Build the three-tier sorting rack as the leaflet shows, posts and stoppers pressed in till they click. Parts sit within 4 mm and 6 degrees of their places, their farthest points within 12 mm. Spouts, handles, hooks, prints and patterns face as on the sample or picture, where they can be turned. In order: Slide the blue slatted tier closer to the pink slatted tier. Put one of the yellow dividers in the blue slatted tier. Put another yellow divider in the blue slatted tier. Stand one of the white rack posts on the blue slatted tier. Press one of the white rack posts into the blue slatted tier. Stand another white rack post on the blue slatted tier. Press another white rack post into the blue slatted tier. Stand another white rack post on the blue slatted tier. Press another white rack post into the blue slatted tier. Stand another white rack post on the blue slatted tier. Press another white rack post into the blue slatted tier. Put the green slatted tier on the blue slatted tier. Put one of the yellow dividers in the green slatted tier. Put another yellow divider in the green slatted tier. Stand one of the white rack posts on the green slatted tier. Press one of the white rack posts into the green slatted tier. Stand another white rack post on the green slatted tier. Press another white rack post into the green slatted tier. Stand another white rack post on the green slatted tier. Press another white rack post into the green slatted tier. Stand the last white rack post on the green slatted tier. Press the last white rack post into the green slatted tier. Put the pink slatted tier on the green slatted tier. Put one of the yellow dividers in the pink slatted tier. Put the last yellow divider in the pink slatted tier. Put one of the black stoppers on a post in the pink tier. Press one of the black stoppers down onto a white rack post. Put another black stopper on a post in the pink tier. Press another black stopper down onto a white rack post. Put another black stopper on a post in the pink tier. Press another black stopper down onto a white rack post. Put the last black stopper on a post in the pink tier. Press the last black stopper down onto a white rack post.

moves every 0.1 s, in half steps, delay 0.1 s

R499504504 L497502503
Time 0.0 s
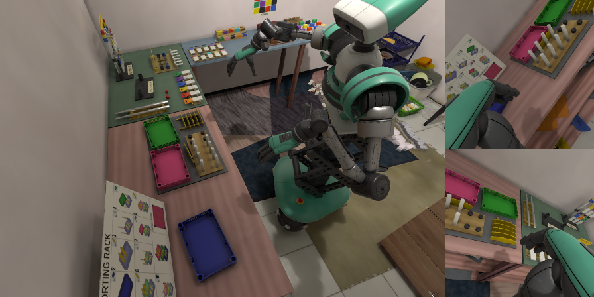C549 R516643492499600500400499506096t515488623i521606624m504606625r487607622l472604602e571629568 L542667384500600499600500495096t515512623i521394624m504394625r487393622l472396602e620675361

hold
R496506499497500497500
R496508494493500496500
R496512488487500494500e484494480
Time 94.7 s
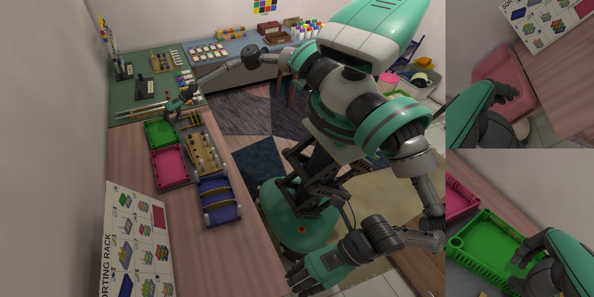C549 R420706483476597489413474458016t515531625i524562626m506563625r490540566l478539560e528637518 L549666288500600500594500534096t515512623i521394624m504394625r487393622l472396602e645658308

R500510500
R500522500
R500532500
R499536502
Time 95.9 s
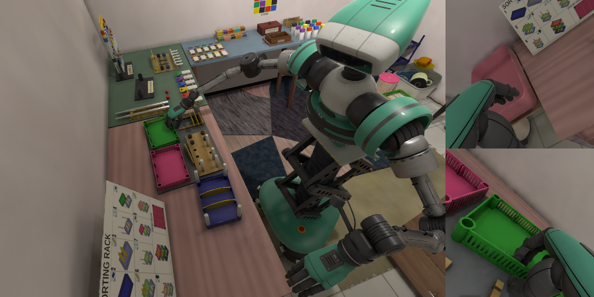C549 R420719483477597489413474459016t515531625i524562626m506563625r490540566l478539560e527644513 L549666288500600500594500534096t515512623i521394624m504394625r487393622l472396602e645658308

Rt500506500i500494500m500495500
R500500500
Rt500506500i500494500m500495500
Rt500506500i500494500m500495500
Rt500505500i500494500m500495500
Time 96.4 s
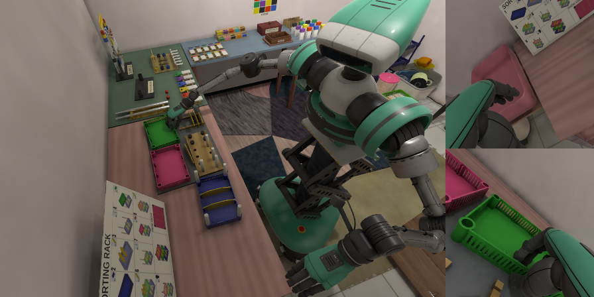C549 R420719483476597489413474459005t515537625i524556626m506558625r490540566l478539560e527645513 L549666288500600500594500534096t515512623i521394624m504394625r487393622l472396602e645658308

Rt500505500m500494500
Rt501509497i498495498m500497498r500500499l500500499
Rt503522491i497489495m499493495r500500497l501501498
R500502500t504533483i495484492m498487492l501500497
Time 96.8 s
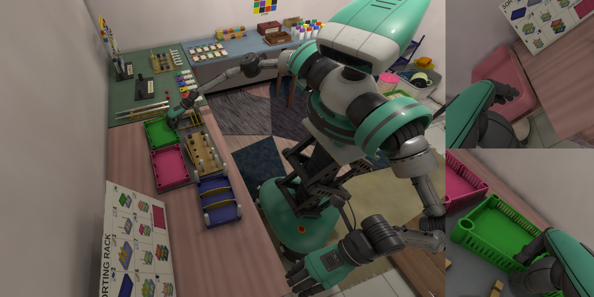C549 R420719483476597489413474459000t515539626i524553627m507554626r490540566l478539560e527644513 L549666288500600500594500534096t515512623i521394624m504394625r487393622l472396602e645658308

Rt505533482i495483491m498485491r500500497l501501497
Rt506532483i497481491m500483490r500500497
Ri497480491r500500497l501500498
Ri494483492r500500497l500500498
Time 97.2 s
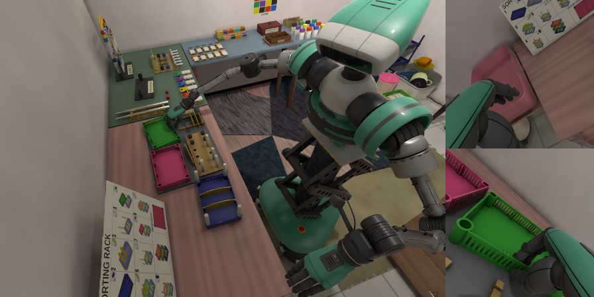C549 R420719483477597489413474459000t514542624i524553626m507555625r490540562l479540556e527645513 L549666288500600500594500534096t515512623i521394624m504394625r487393622l472396602e645658308

R500500500i496482492r500500497l500500498
hold
Rr500501497l500501498
hold
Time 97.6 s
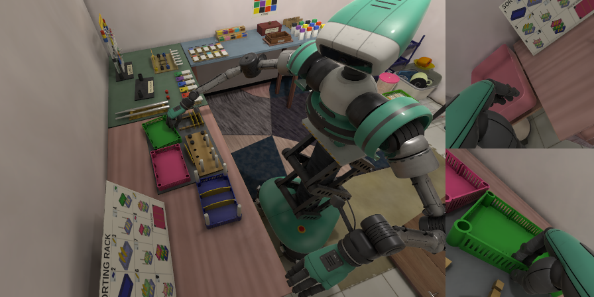C549 R420719483477597489413474459000t515541624i527552626m506554625r490540559l479540554e527645513 L549666288500600500594500534096t515512623i521394624m504394625r487393622l472396602e645658308

hold
Rl502498502
hold
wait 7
R503498499498498506500
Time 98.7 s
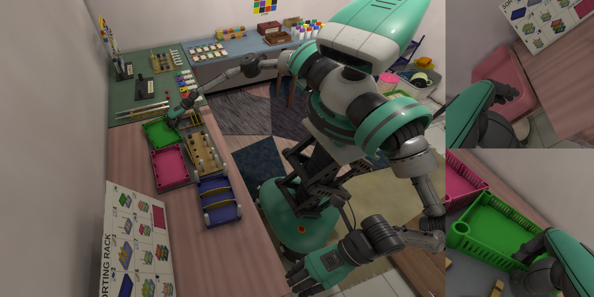C549 R420719483477597489413474459000t515541624i527551625m506554625r490541557l480539554e527645513 L549666288500600500594500534096t515512623i521394624m504394625r487393622l472396602e645658308

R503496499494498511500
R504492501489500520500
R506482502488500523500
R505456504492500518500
